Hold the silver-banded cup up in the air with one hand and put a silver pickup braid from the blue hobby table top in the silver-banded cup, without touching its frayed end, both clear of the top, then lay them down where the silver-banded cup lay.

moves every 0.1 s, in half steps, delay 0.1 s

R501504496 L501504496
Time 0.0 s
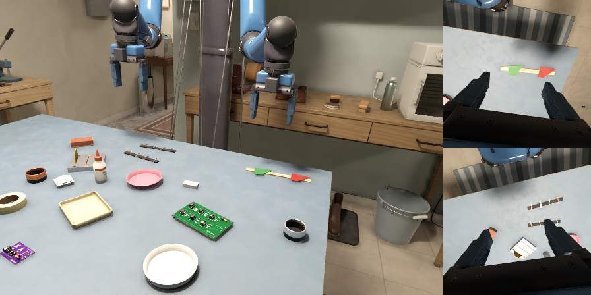C524 R427553485500600500592500461094e425519557 L537563445500600500592500461094e528520519

B504502501
R503502497 L503504497 B511509501
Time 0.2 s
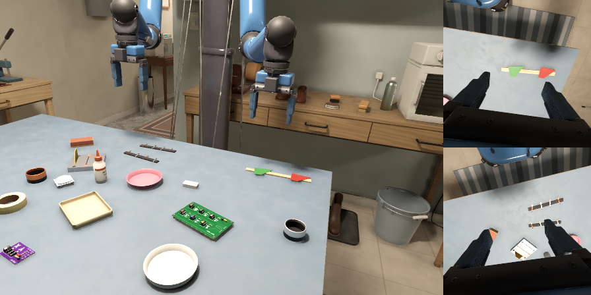C524 R427553486500600500592500461094e426519558 L537562445500600500592500461094e528520520

B518518501
B524527501
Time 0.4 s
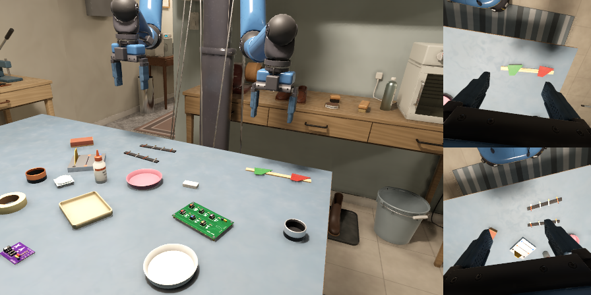C524 R428552484500600499592499461094e426519556 L538561444500600499592499461094e529520518

B527534500
B529539498
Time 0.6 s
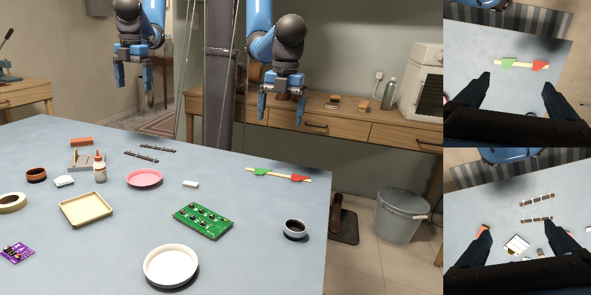C524 R433552475500600499592500461094e429519549 L543562435500600499592500461094e532520511

B531541498
B532542498
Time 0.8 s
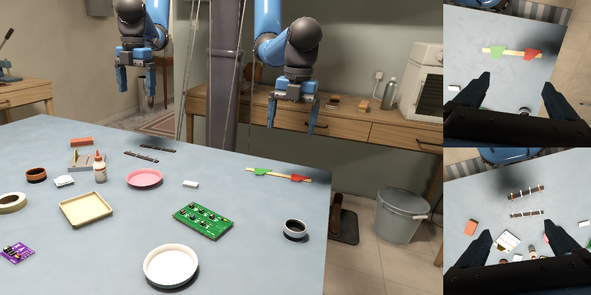C524 R438553463500600500592500461094e434519539 L548563423500600500592500461094e537520501

B531542498
B530540499
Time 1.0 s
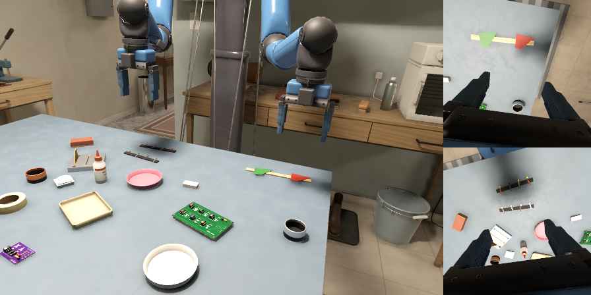C524 R443553454500600500592500461094e440519529 L553563413500600500592500460094e542520490

B528536499
B524530499
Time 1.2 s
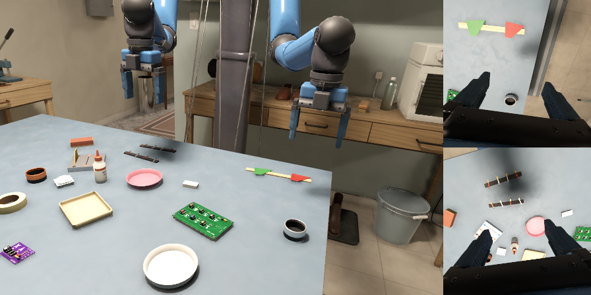C524 R449553445500600500592500461094e445519519 L559562404500600500592500460094e548520480

B518523499
B511514500
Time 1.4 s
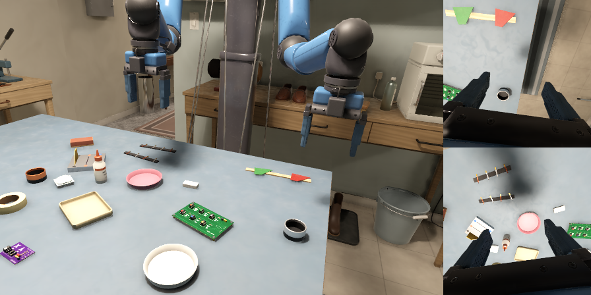C524 R453553437500600500592500460094e450519511 L563563396500600500592500460094e552520472

B505506500
hold
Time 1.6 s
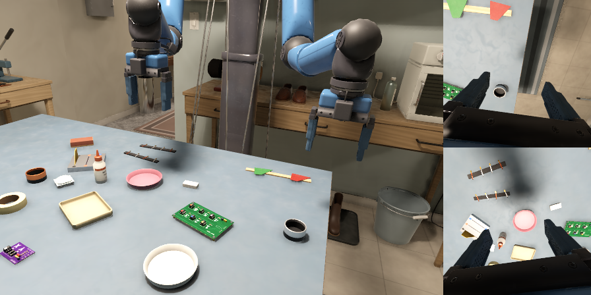C524 R454553434500600500592500460094e452519507 L564563393500600500592500460094e554520468

hold
hold
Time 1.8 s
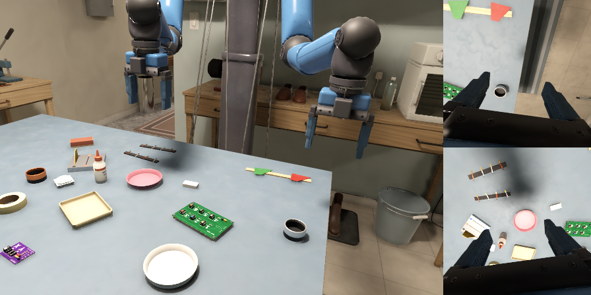C524 R454553435500600500592500460094e452519507 L564562394500600500592500460094e554520467

hold
hold
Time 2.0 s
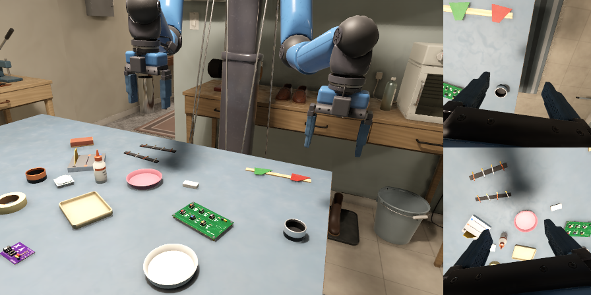C524 R454553435500600499592500460094e452519507 L563562394500600500592500460094e554520468

R498512506500500500460 L497510491497502501470
R495522522500498500460 L491514489494504505500
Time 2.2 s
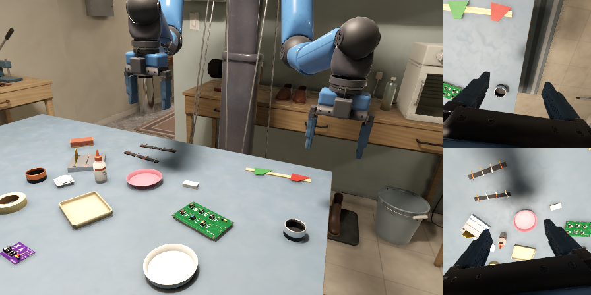C524 R454553435500600500592500460094e452519507 L564563393500600500592500460094e554520468

R492538539500498500460 L483524482489508507500
R490552551500498500500 L479534474484512510500
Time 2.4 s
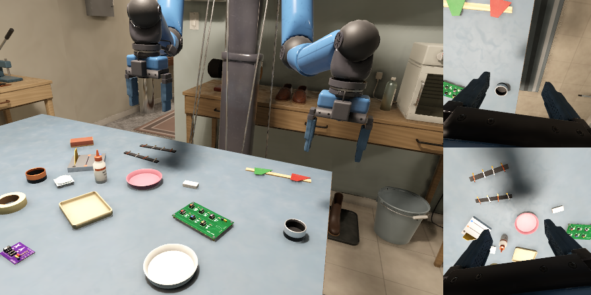C524 R454556438500600500592500461093e452520510 L562564392498600497591501458088e554520468

R489562562500496500460 L475542467479514512500
R490566566502496501460 L473546460479516514500
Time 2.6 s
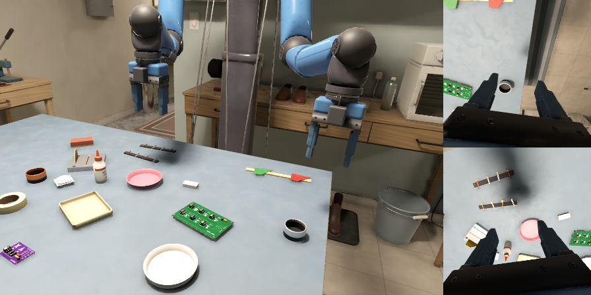C524 R452561445500600500592500462064e452523516 L560568390493599490589501453064e554521469

R491568568502496501469 L473548458479518514500
R491568568500496500500 L473548458476518516500
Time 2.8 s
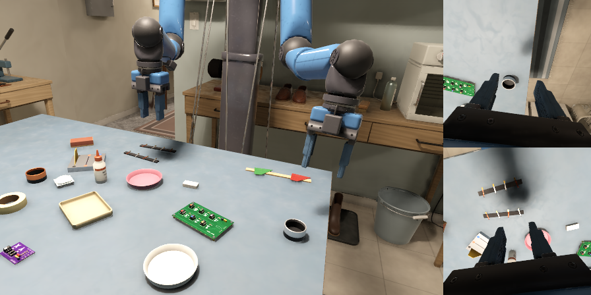C524 R451568453500600500593500463035e451525525 L557573386487598483585502448064e554521470

R489568570500496500500 L470548461476516516500
R489568570 L470544463476516516500
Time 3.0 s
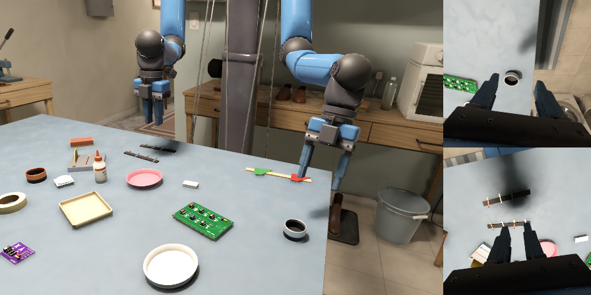C524 R450576461500600500594500465026e451527534 L554578382480595476581503442064e554521471

R490564566500496500500 L473542464479514514500
R491558556 L479538466482512511500
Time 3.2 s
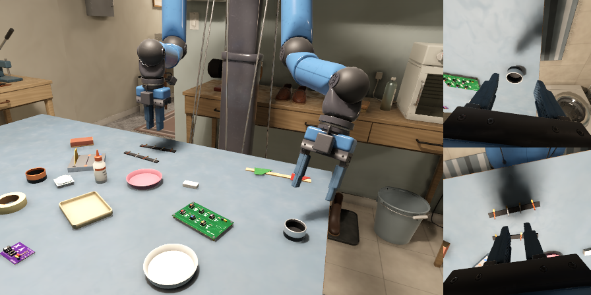C524 R449583469500600500594500466026e452527542 L550582378473591470578502437064e555521471

R494544540 L485528474487510508500
R496530526502498501500 L489520482492506506500
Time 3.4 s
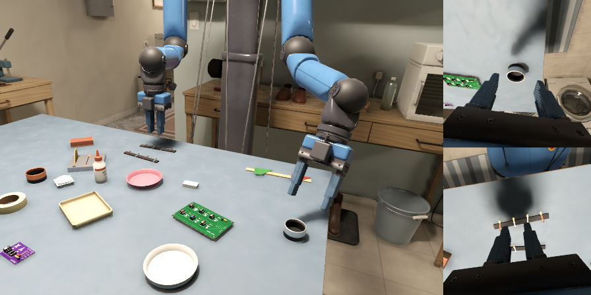C524 R448588475500600500594500467026e452527549 L548585376468588466575501433064e555521469

R499516510 L495514488495502503500
R499508502
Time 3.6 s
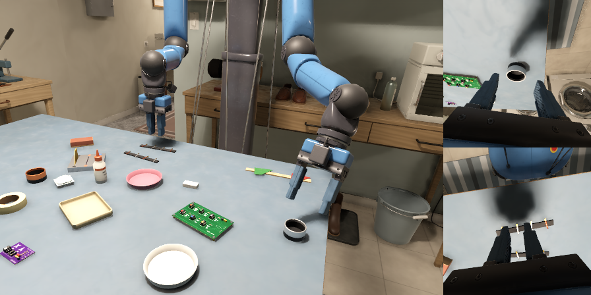C524 R448590478500600500595500468026e452527552 L547586374466587464573501432064e555521469

hold
hold
hold
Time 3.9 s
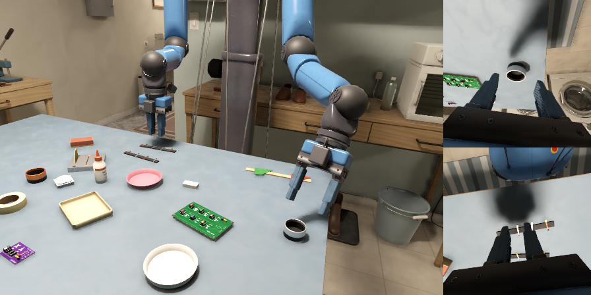C524 R448590478500600500595500468026e452527553 L547586374466587463573500432064e555521469

hold
R499506496 L498508493
R497508495 L499512491
R497508495
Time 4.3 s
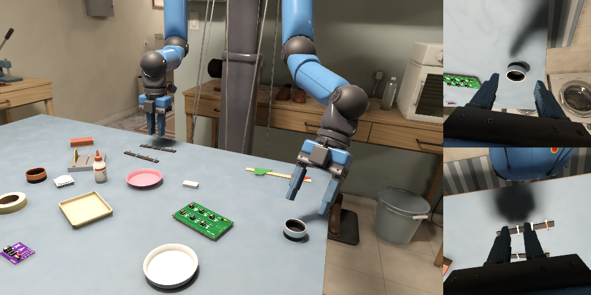C524 R448590478500600500595500468026e452527552 L547586374466587463573500432064e555521469

hold
hold
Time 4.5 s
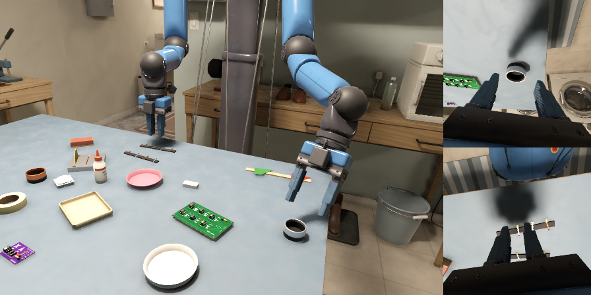C524 R448591478500600501595500468026e452527552 L547587374466587463573500432064e555520468

R500518500500500500489 L492518491
R499532502 L486532485
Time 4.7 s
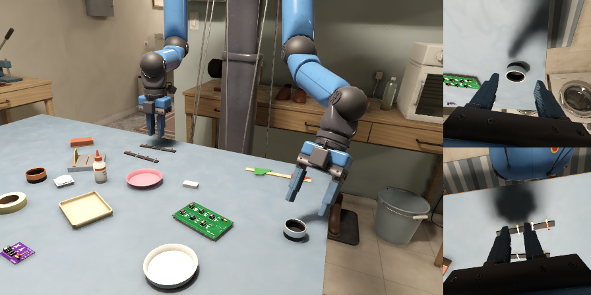C524 R448591477500600501595500468026e452527552 L547587374466587463573500432064e555520468

R499540502 L483542480
R500542500 L484548478
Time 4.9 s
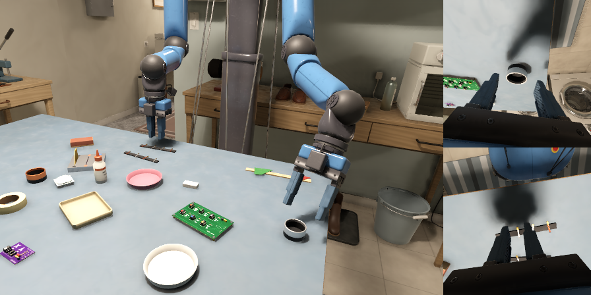C524 R448594478500600501595500468026e452527552 L545590373466587464573500432064e555520466

R500536500 L486544477
R499526497 L490536480
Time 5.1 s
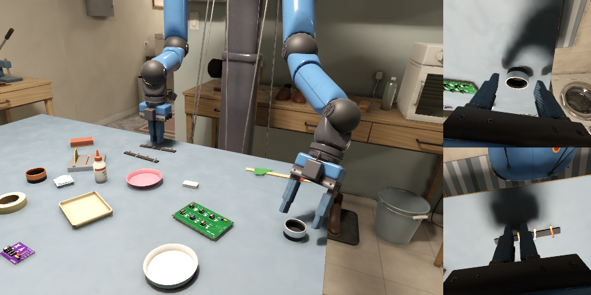C524 R448598478500600501595500468015e452527552 L544594371466587464573500432064e555518463

R499516497 L494524486
hold
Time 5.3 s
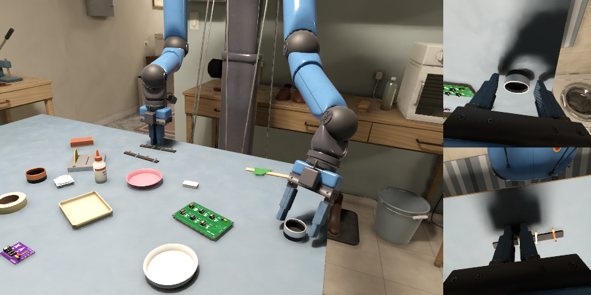C524 R448600478500600501595500468015e452527552 L542597370466587464573500432064e555516460

hold
hold
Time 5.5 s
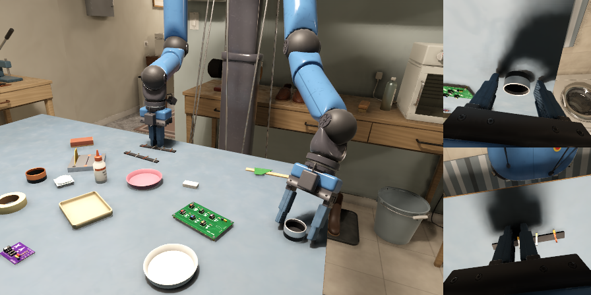C524 R448601478500600501595500468015e452527552 L542598369466587463573500432064e555516459

hold
hold
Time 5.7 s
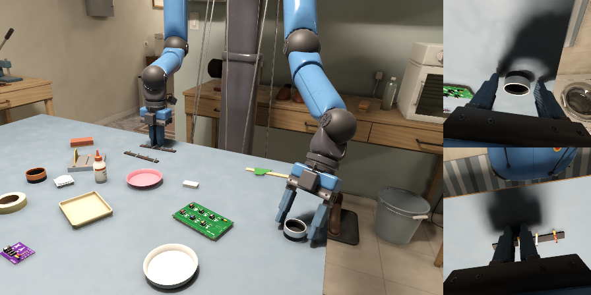C524 R448601479500600500595500468015e452527552 L542598370466587463573500432064e555516459

R499504497500500500491 L500510492500502500477
hold
L500508492500500500500
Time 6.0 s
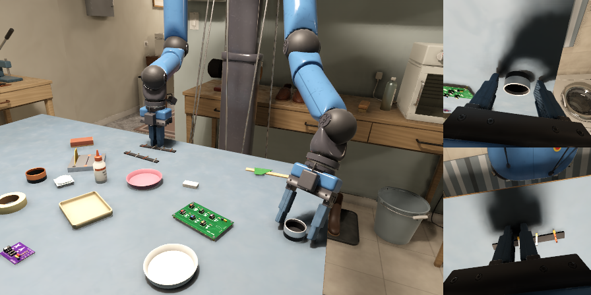C524 R448601478500600500595500468015e452527552 L542598370466587464573500432064e555516459

hold
hold
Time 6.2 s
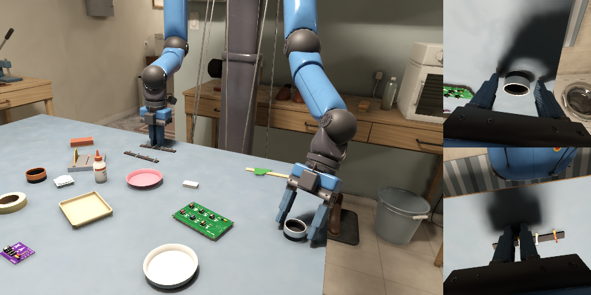C524 R448601479500600500595500468012e452527552 L542598370466587464573500432064e555516459

hold
hold
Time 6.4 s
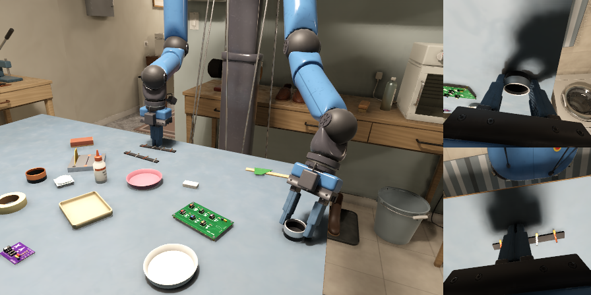C524 R448601479500600500595500468003e452527552 L542598370466587464573500432044e555516459

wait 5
L500508494
hold
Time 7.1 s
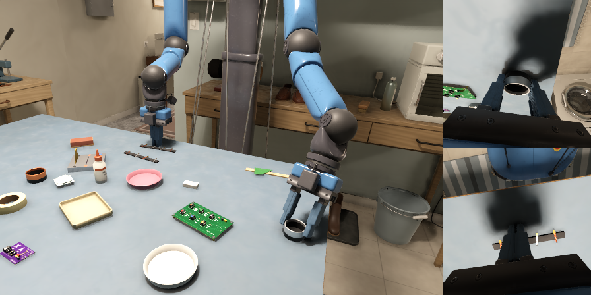C524 R448601479500600500595500468003e452527552 L542598370466587464573500432044e555516459

hold
hold
R501490498 L500496494
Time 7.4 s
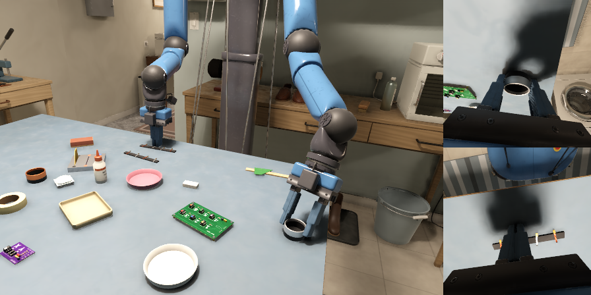C524 R448601478500600500595500468003e452527552 L542598370466587464573500432044e555516459

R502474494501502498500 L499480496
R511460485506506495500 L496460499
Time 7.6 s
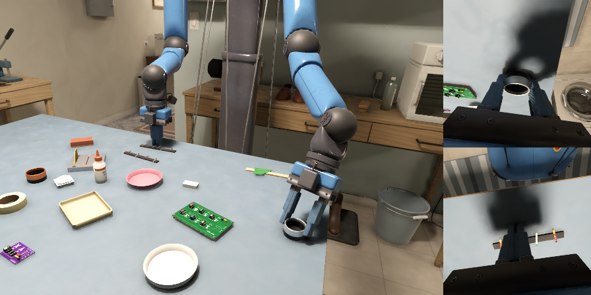C524 R448599478500600500595500468003e452527552 L542597370466587464573500432044e554517460

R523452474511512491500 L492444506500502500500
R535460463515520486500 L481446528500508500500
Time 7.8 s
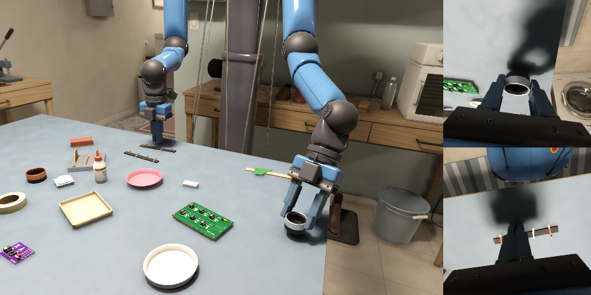C524 R449594477501600502594499466003e452527551 L542592370466587463573500432044e554518463

R544472453519526481500 L465462552502514501500
R547478450519526479500 L453480569502518501500
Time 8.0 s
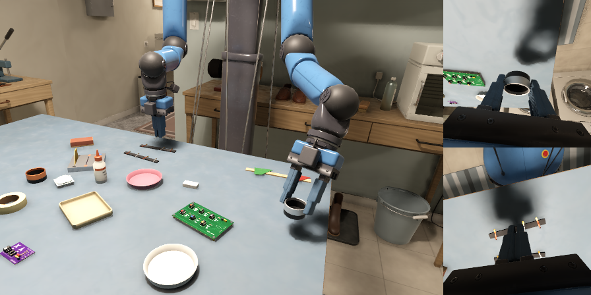C524 R453589474507600507591497459003e452527545 L540585373465587464571499430044e553520468

R547478452519526481500 L449490576499520502500
R547478452519526481500 L448496580499520502500
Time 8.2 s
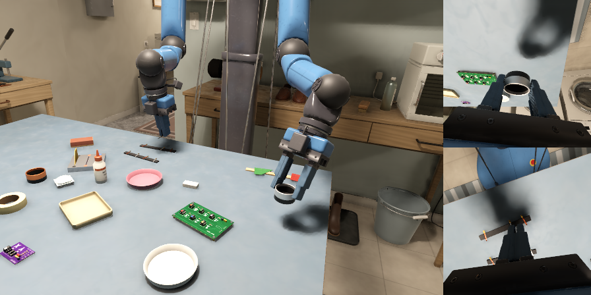C524 R458586468516598513586493449003e451527536 L536581381463587467567500426044e552523476

R547476450519526481500 L450496581502520501500
R546476447519526481500 L450496581502520501500
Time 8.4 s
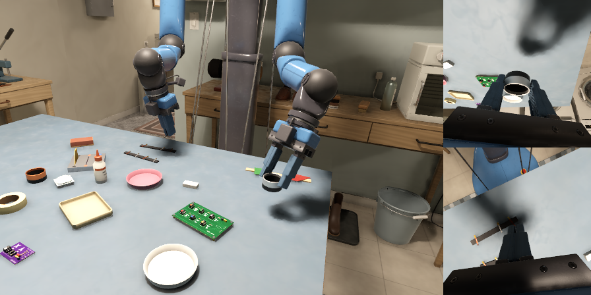C524 R464583463524595518580491440003e451526528 L530580390461587469561500421044e551525484

R546476447519526481500 L450498581499520502500
R546476447519526481500 L450498581499520502500
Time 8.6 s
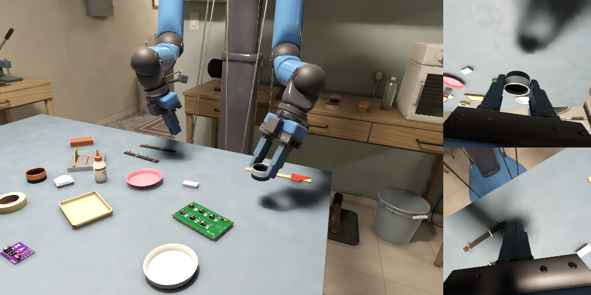C524 R469580458533592521573490432003e451524521 L525579400459587473555500416044e550527491

R546476445519526481500 L450496579502520501500
R546476445519526481500 L450496581502520501500
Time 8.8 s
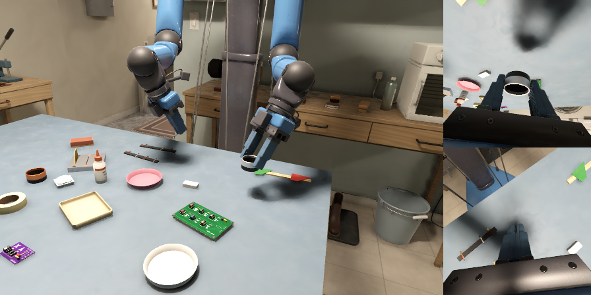C524 R474577453541588524565490424003e451522514 L519578409456587475549499413044e550527499

R546478445517526480500 L450496579500520500500
R547478443517526480500 L456496574500520500500
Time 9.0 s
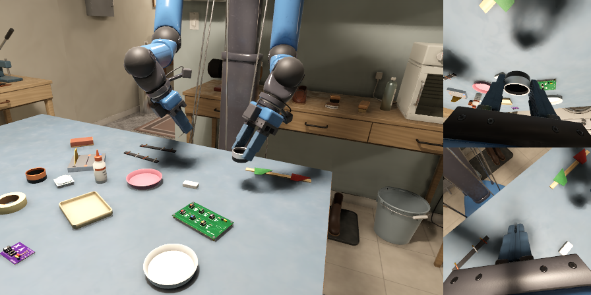C524 R479573447550583526556492418003e451519507 L514577418455587479542500409044e551527505

R548476442519526481500 L461498563501516503500
R550478442519526481500 L471500545501512503500
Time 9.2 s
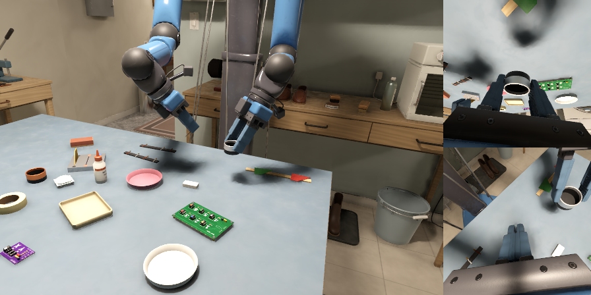C524 R485570442559577526547494412003e451516501 L509576427454587482535499406044e553527511

R552482447516524482500 L481502528502508501500
R559492466511518487500 L490504512
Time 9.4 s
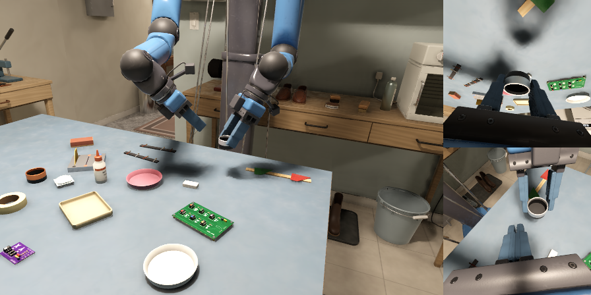C524 R490567437567570525538497408003e451512495 L506575433452587484531500405044e554527514

R563500486504510493500
R552506500501504496500
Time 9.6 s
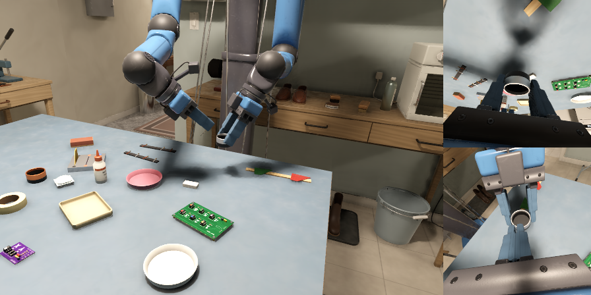C524 R497565433572565524531500405003e452510492 L505575434452587486529500404044e555527515

R537508503
R519508500
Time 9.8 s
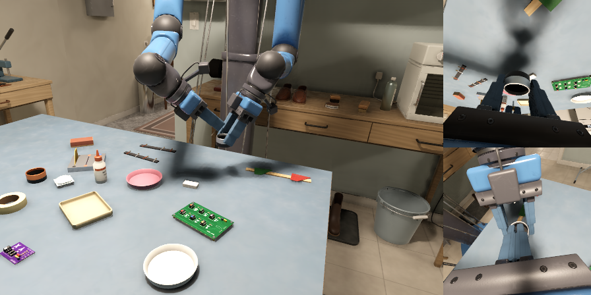C524 R503565434573564523530500404003e454511493 L505575434452587486529500404044e555527515

hold
hold
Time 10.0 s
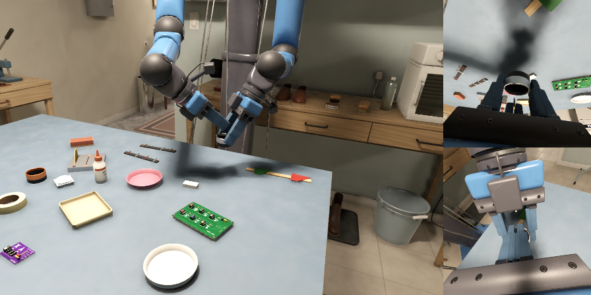C524 R506565435573564523530500404003e455512494 L505575435452587486529500404044e555527515

hold
hold
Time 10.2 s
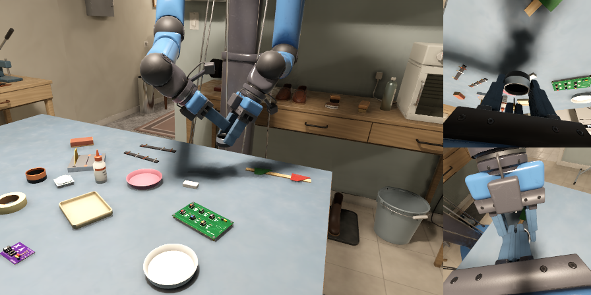C524 R505565435573564523529500404003e455512495 L505575435452587486529500404044e555527515

R508514494
R513522498
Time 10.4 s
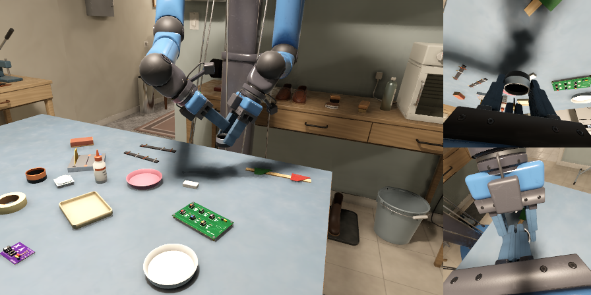C524 R505565435573564522529500404003e455512495 L505575434452587486529500404044e555527515

R510526495
R504530493
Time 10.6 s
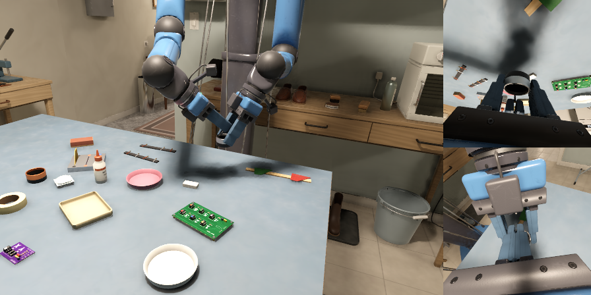C524 R507566435573564522529500404003e456512495 L505575435452587486529500404044e555527515

R501530490
R499526491
